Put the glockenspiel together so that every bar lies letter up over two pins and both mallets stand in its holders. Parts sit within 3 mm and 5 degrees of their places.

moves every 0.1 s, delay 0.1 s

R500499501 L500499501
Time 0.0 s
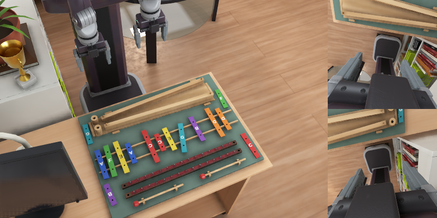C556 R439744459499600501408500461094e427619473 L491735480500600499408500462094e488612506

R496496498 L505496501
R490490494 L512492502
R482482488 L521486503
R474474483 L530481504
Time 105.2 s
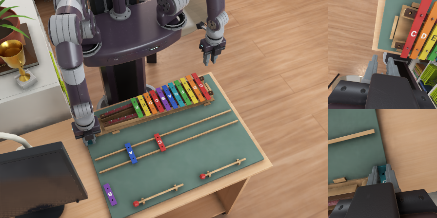C556 R432798407495600499407495463019e432674432 L553774491500600500409500459025e532653509

R501478502
R505465504
R514458509
R532469518501499499500
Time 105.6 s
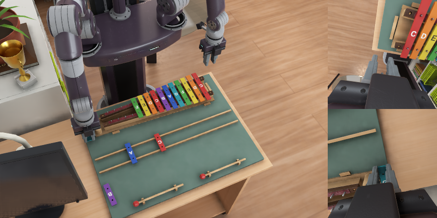C556 R435784409495600498407494463019e433664440 L553774491500600500409500459025e532653509

R549485527502498498500
R558495531
R559499532502499497500
R555501531
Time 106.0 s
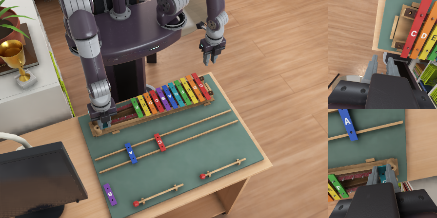C556 R454780419495600499408495461019e446661449 L553774491500600500409500459025e532653509

R549502528502499496500
R536504521
R522505513501499497500
R511504506501499498500
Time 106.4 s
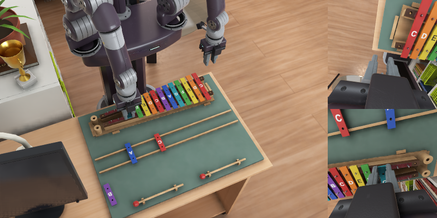C556 R473782429499600500408499460019e454662453 L553774491500600500409500459025e532653509

hold
R500500501
hold
hold
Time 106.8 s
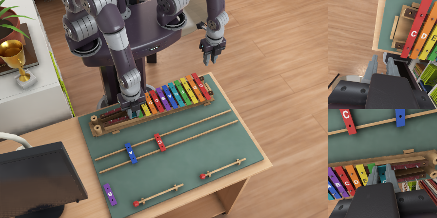C556 R474783430499600501409500459019e455662453 L553774491500600500409500459025e532653509

R499500500499500501500
R499502500499500502500
R499504500
R499505500
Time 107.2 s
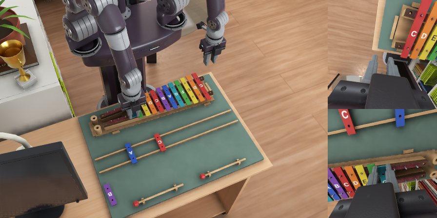C556 R474784429497600500409498459019e456663452 L553774491500600500409500459025e532653509

R499504501499500500500
R499504501
hold
hold
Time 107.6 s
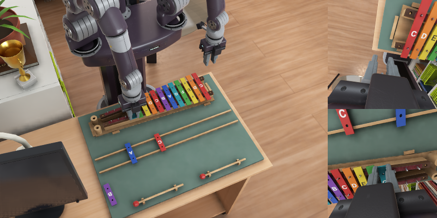C556 R474786429497600499409497459019e457664451 L553774491500600500409500459025e532653509

hold
R499499500500500500510
R499499500500500500506
hold
hold
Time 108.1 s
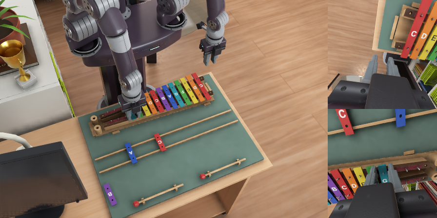C556 R474786429497600500409497459025e457664451 L553774491500600500409500459025e532653509

R500495501
R499488501
R499486493
R499492480
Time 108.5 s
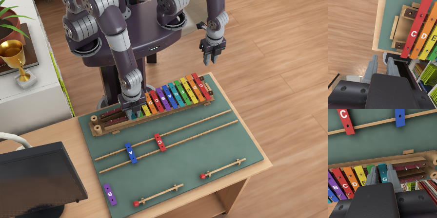C556 R474782429497600499409497459025e455662453 L553774491500600500409500459025e532653509

R498498463501500499511
R498500448
R498503442
R497506442
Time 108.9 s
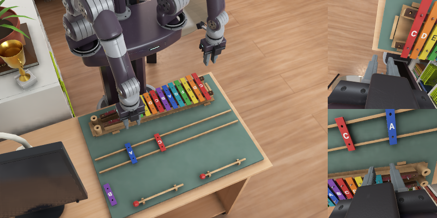C556 R473782408499600501409499459036e453667442 L553774491500600500409500459025e532653509

R497510454499500499500
R499514471499500499500
R500512486
R499506496
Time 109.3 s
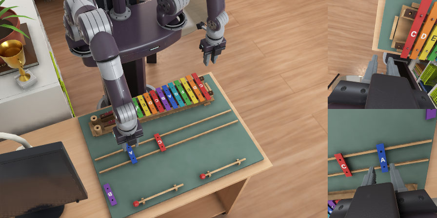C556 R473787395499600502409500459036e453676433 L553774491500600500409500459025e532653509

R499501500
hold
hold
R500508501500500499493
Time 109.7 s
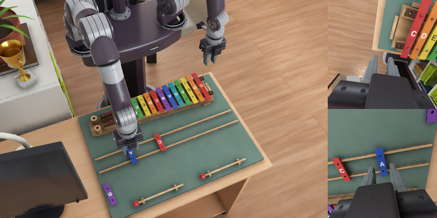C556 R473788394499600501409500459036e453676433 L553774491500600500409500459025e532653509

R501517501
R500519500
R500515500500500500500
R499508501
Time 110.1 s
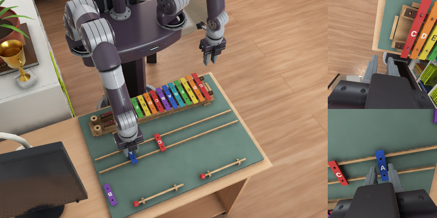C556 R473794394500600501409501459029e455681430 L553774491500600500409500459025e532653509

R499502501500500500471
hold
hold
hold
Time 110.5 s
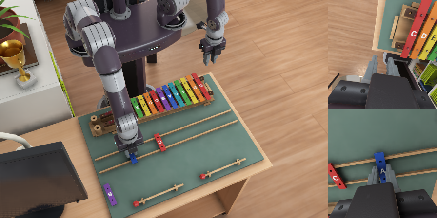C556 R473796394500600502409501459019e455682430 L553774491500600500409500459025e532653509

R500498501
R500490501
R499481502
R498470506
R496464514
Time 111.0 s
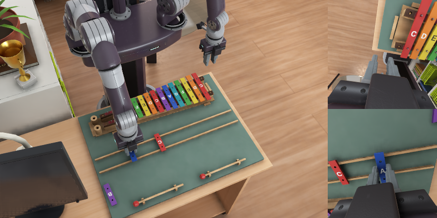C556 R473786396500600501409501459019e453676433 L553774491500600500409500459025e532653509

R493472532
R489485550
R487494558
R486498559
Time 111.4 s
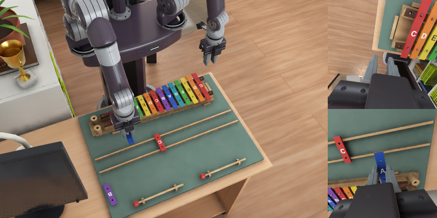C556 R469780413500600500409500459019e450664445 L553774491500600500409500459025e532653509

R487501554
R489503547
R492505534
R495505522
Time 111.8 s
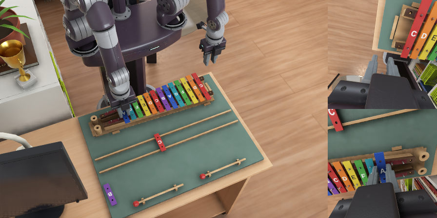C556 R464782433500600501409500459019e449660454 L553774492500600500409500459025e532653509

R497503511
R499501503
hold
hold
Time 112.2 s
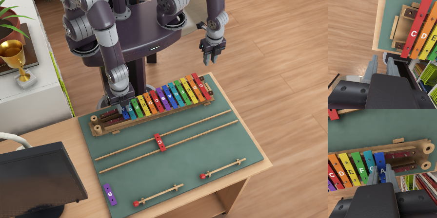C556 R464782435500600501409500459019e449660455 L553774491500600500409500459025e532653509

R499501500
R498502500
R499504500
R499505501
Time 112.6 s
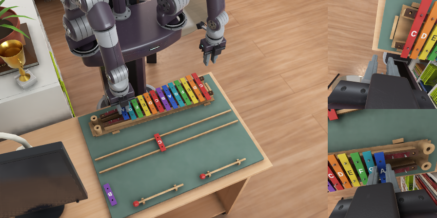C556 R464784435500600502409500460019e450661454 L553774491500600500409500459025e532653509

R500505501
R500504500
R499502500
hold
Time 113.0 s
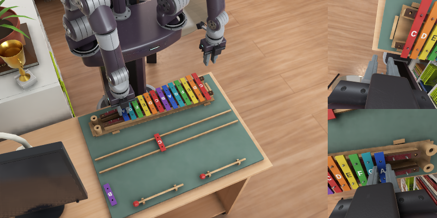C556 R464786435500600501409500459019e451662452 L553774491500600500409500459025e532653509

hold
hold
R500500501500500500510
R500500501500500500506
hold
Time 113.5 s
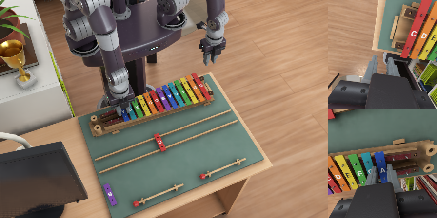C556 R464786435500600501409500459026e451662452 L553774491500600500409500459025e532653509

R499499500
R499495500
R499487500
R499486494
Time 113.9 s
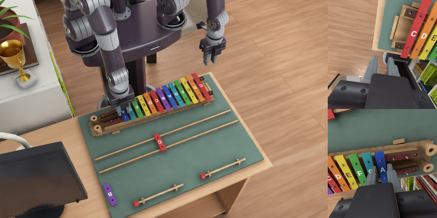C556 R463784435500600502409500459025e450660454 L553774491500600500409500459025e532653509

R498492482
R497498467499499500511
R495500453499499501500
R494500444499499501500
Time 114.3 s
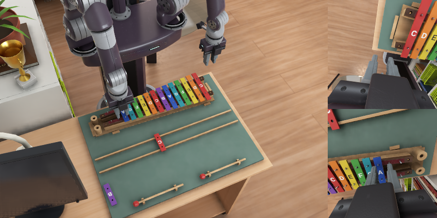C556 R462781421500600501409500459036e447662448 L553774491500600500409500459025e532653509

R494499441
R494499439498499501500
R494499438
R494499439498499500500
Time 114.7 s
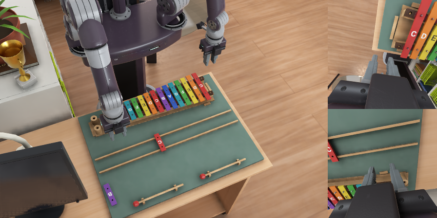C556 R461781399499600501409499458036e446669436 L553774491500600500409500459025e532653509

R494499439497499500500
R494500439497499501500
R494501439
R495505443498499500500
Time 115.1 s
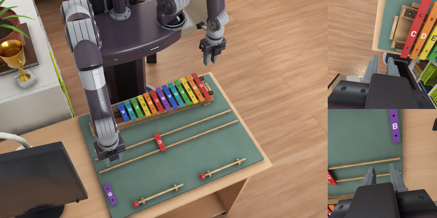C556 R458782372499600499410499456036e444682423 L553774491500600500409500459025e532653509

R496512451498499500500
R497517465497499501500
R498518483
R500514495498499500500
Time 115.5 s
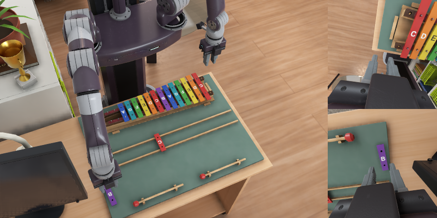C556 R457787354498600498411497455036e443698415 L553774491500600500409500459025e532653509

R500506500
hold
R500499501499500500500
hold
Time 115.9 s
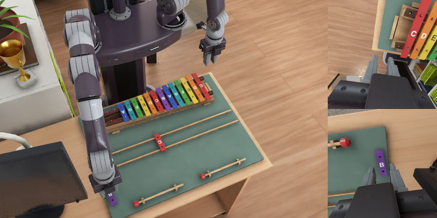C556 R457790354498600497411497454036e443699414 L553774491500600500409500459025e532653509

hold
R500508501501500500493
R500517502502499501500
R500519501
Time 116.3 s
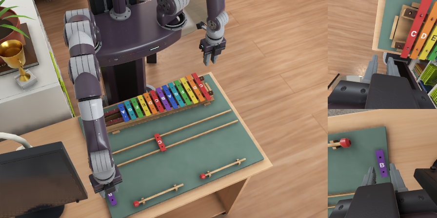C556 R457793354498600498411497454029e444702414 L553774491500600500409500459025e532653509

R500515501
R500508501
R500502501500500500471
hold
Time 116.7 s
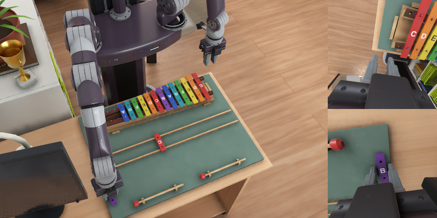C556 R457798354497600499411497454019e444706413 L553774491500600500409500459025e532653509

hold
hold
R499497501
R499488501
R499476502
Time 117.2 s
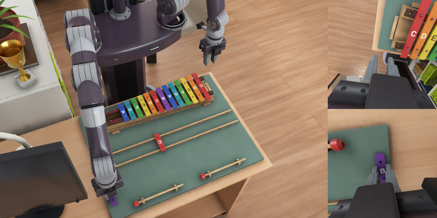C556 R457797354497600499411497454019e444704413 L553774491500600500409500459025e532653509

R500463509
R500457519
R500468539501501499500
R500484558
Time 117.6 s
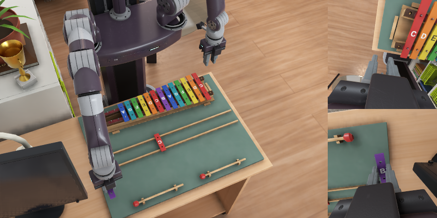C556 R457783359498600498411497454019e443686420 L553774491500600500409500459025e532653509

R500494568502502500500
R501498570502502500500
R501500569
R500500569502501499500
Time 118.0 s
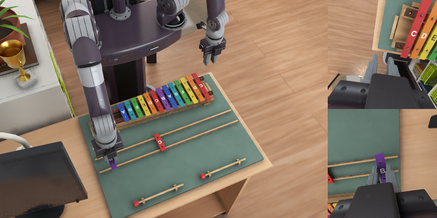C556 R457780387498600498410498456019e444670435 L553774491500600500409500459025e532653509

R500500569
R500500569502501499500
R500501565502502499500
R500502558
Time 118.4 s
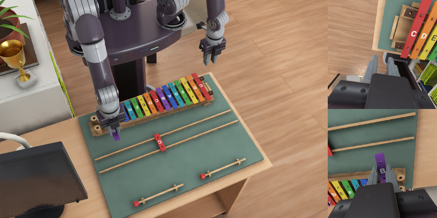C556 R457780416499600499410499457019e444661449 L553774491500600500409500459025e532653509

R500504542502501500500
R499505526502501499500
R499504513502501499500
hold
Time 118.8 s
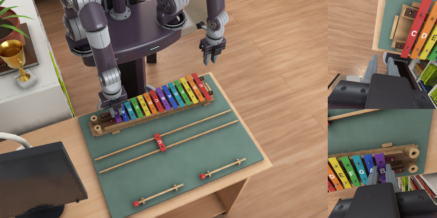C556 R457782432500600501409500459019e445660453 L553774491500600500409500459025e532653509

hold
hold
R500501500498501502500
R500502500497501502500
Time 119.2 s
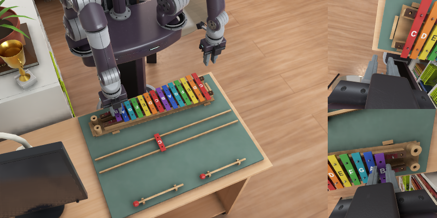C556 R457783432499600501408499460019e446660453 L553774491500600500409500459025e532653509

R500503500498500501500
R499504500
R499505500
R500505500
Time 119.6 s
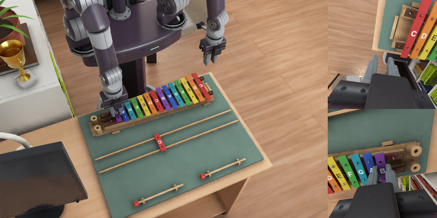C556 R457784432498600499408498460019e447661452 L553774491500600500409500459025e532653509

hold
hold
hold
R499499501500500500510
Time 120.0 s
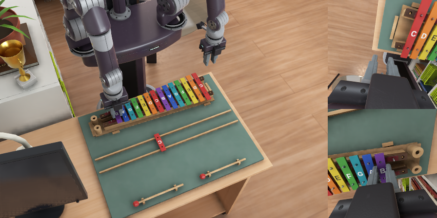C556 R457786432498600499409497460019e447662452 L553774491500600500409500459025e532653509

R499500501500500500506
hold
hold
R500495500
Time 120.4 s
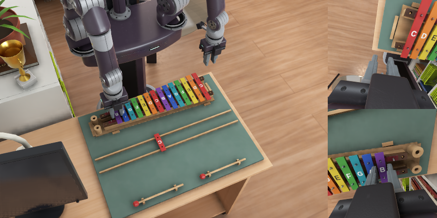C556 R457786432498600499409497460025e447662452 L553774491500600500409500459025e532653509

R500487500
R506486497
R518492490
R532498481501500500511
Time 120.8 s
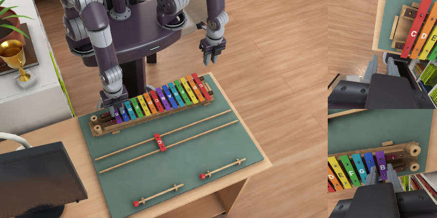C556 R459781431498600499409497460025e447660454 L553774492500600500409500459025e532653509

R545500473
R553500468
R556500467500500499500
R555502467500500498500
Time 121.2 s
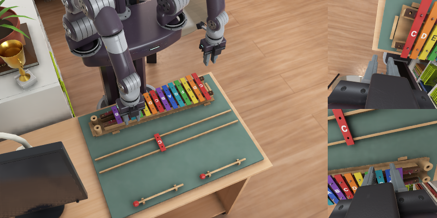C556 R482782417497600500408497460036e459667448 L553774491500600500409500459025e532653509

R552506469
R541511476500499498500
R524514486
R511512493500500498500
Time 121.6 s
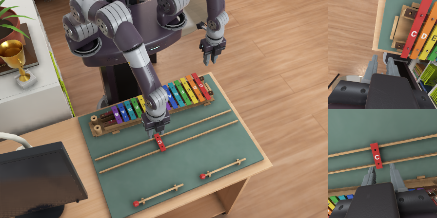C556 R499785407498600501409499459036e468678441 L553774491500600500409500459025e532653509

R503506498
hold
hold
hold
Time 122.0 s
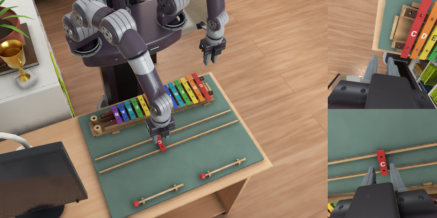C556 R501788406499600501409500459036e469679441 L553774491500600500409500459025e532653509

R499508500500500500493
R499517500
R499519500
R499515501
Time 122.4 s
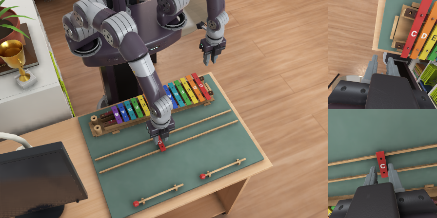C556 R501793406499600501409500459029e470683439 L553774491500600500409500459025e532653509

R499507501
R499502501500500499471
hold
hold
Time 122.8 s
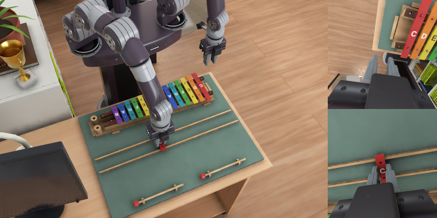C556 R500796406500600501409500459019e471685438 L553774491500600500409500459025e532653509

hold
R500498500
R499490500
R498480501
R494470503
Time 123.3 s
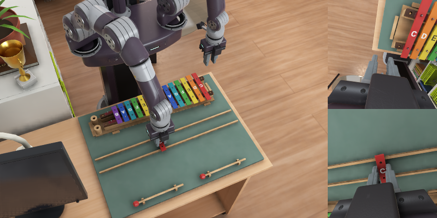C556 R500793406500600501409500459019e469682439 L553774491500600500409500459025e532653509

R486464507
R469472515
R453485522
R445495525
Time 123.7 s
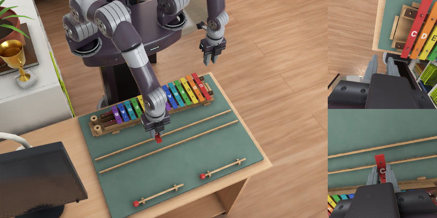C556 R489781411501600501409501459019e460669445 L553774491500600500409500459025e532653509

R444498526
R444500526
R445500526
R450501524
